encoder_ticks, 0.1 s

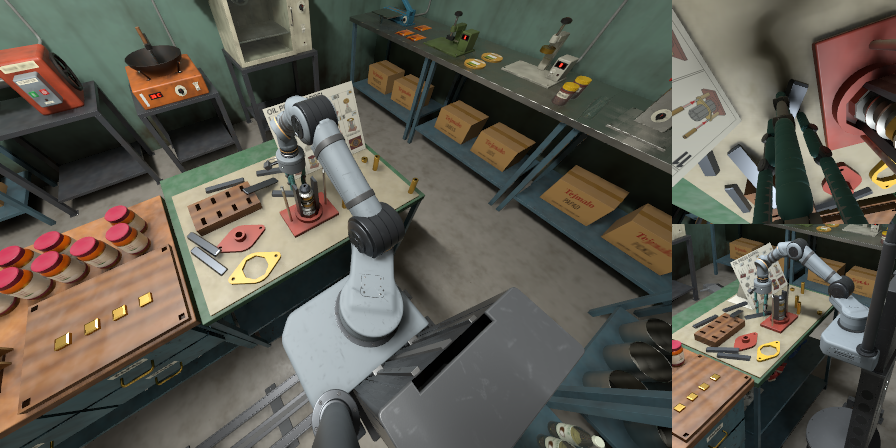R joints 41 -41 53 77 -15 58 50, 632 -97 28, 1 0 -100, -90 -43 -1, 42. Torso joints 725. Base. Camera -2 129 746, 46 -31 -83, -56 -83 0
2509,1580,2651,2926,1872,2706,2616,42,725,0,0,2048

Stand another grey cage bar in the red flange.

2527,1608,2658,2914,1867,2714,2542,41,725,0,0,2048
